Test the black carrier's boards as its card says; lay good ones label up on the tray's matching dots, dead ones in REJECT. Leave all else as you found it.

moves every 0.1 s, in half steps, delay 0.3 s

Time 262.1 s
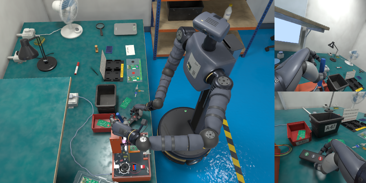C554 R495872465461583460428500570020t516522624i515569625m507545563r489543555l478542550e559838541 L476774408479547586594534504024t513480624i515425625m506457574r490460566l479461559e588761371

R502510502 L574572467494498491500t504503501
L572576467494500491500
L572578465494500491500
L569580469494500491500
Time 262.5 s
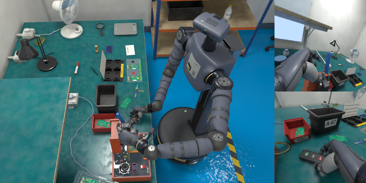C554 R494877465461583460429500570020t516522624i515569625m507545563r489543555l478542550e559839541 L489780397480550584595530505025t513481624i515425625m506457574r490460566l479461559e601762368

L566582474494498489500
L559586479494498487500e537506499
L547596489494500487500e516504499
Re494500501 L535602497495500485500e504512501
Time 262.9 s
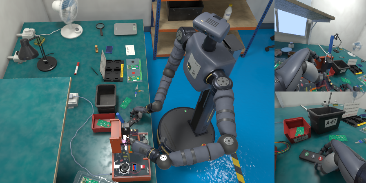C554 R494877464461583460429500570020t516522624i515569625m507545563r489543555l478542550e560839541 L504797389483555582597524504026t515482625i515425625m506457574r490460566l479461559e612765366

R498500500 L526606503495500485500
L519606508495500485500
L508604514495500485500
L497594516494498487500
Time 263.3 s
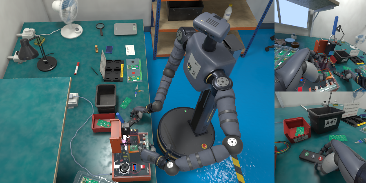C554 R494877464461583460429500570020t516522624i515569625m507545563r489543555l478542550e559838542 L514818387488560579599513504026t515482625i515425625m506457574r490460566l479461559e614768366

L491570517496500491500
L491544513497500495500
L495520505
hold
